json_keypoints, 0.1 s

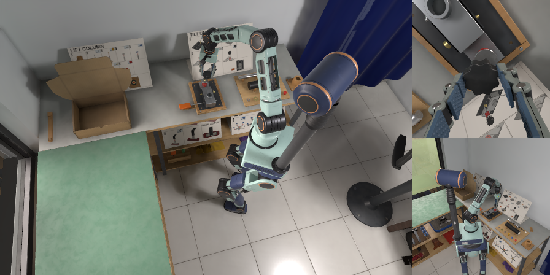R 434 -350 142, 1 -1 -100, 99 11 1, 50. Base. Camera 188 743 1392, 9 -47 -88, -96 -29 6
{"arm": {"points": [433.3, -348.6, 261.6, 399.5, -353.2, 141.4, 468.8, -345.9, 141.8]}, "base": [0.0, 0.0, 0.000]}

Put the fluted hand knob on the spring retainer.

{"arm": {"points": [442.4, -341.1, 258.3, 414.2, -348.0, 138.2, 472.0, -336.1, 138.5]}}
